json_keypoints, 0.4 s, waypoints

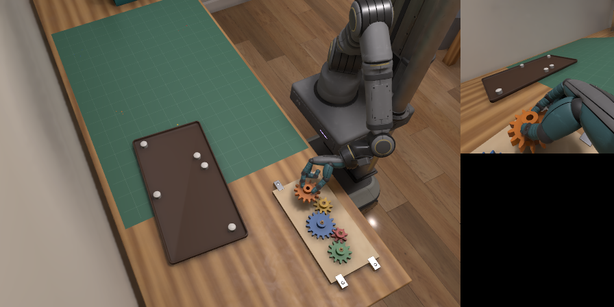R 371 296 71, 71 40 -58, 49 -87 0, 10, tips 14 23 104, 13 54 106, 6 38 52. Base. Camera 784 670 1010, -24 -50 -83, -89 45 -1
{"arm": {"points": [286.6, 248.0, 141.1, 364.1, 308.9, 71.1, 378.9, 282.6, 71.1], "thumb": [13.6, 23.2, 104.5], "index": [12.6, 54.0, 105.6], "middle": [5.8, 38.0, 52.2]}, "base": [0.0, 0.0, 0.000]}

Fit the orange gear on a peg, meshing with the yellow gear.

{"arm": {"points": [288.0, 246.7, 133.4, 367.6, 303.9, 63.3, 377.5, 286.6, 63.3], "thumb": [14.8, 34.9, 101.5], "index": [14.8, 42.6, 102.3], "middle": [5.8, 38.0, 52.1]}}
